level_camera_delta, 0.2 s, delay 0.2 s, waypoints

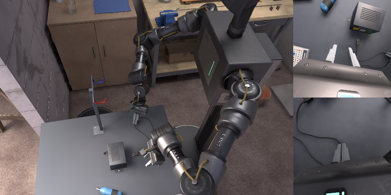R -30 1119 659, -17 87 -46, -94 0 34, 2. L 38 1009 381, -36 93 -7, -20 -1 98, 34. Camera 1975, 3 80 60, 100 -3 0

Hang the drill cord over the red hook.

R480402467510490512498 L499500500500500501500
